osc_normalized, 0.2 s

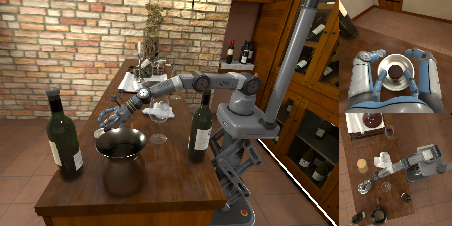R 734 160 981, 78 36 -51, -4 -79 -61, 58, tips 0 -35 123, 35 0 123, 0 36 123, -36 0 123. Camera 537 888 1432, -11 -88 -46, -99 9 7

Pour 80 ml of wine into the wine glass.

[-0.005, -0.002, 0.033, 0.000, 0.000, 0.000, 0.08, 0.000, 0.000, 0.000, 0.000, 0.000, 0.000, 0.000, 0.000, 0.000, 0.000, 0.000, 0.000]
